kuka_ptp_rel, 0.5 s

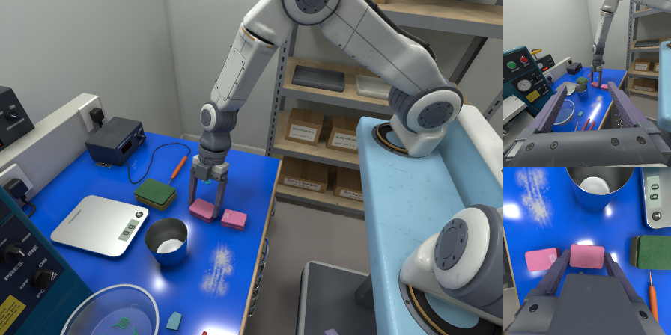R joints -12 51 105 52 23 -114, 716 -18 789, 8 33 -94, 97 -23 0, 65. L joints 77 25 126 47 96 13, 494 327 1081, 57 -79 -23, -82 -56 -13, 80. Torso joints 693. Camera 533 380 1344, 12 -72 -69, -97 -23 7

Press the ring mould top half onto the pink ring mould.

R: PTP_REL {A1 0.00, A2 -0.39, A3 0.15, A4 -0.48, A5 0.14, A6 0.53}
R: GRIP(55.1)
L: PTP_REL {A1 0.02, A2 0.03, A3 0.03, A4 -0.03, A5 -0.02, A6 -0.06}
